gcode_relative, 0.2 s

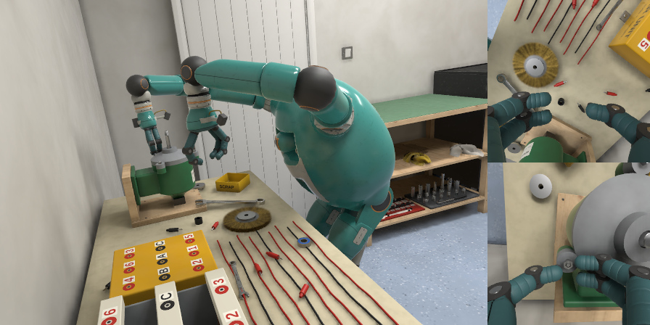R 611 -63 986, -6 10 -99, -14 98 11, 14, tips 0 -16 130, 12 15 130, -12 16 132. L 488 276 1019, 1 0 -100, 86 51 0, 38, tips 0 28 129, 12 -27 130, -12 -27 130. Base. Camera 631 1170 1282, -25 -92 -29, -95 29 -12

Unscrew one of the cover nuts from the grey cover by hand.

T1 G91 G1 X-0.4 Y-2.6 Z0.2 A-2.4 B2.0 C-25.0 S13.6
T1 M100 (middle) 0.0 -1.5 -1.3
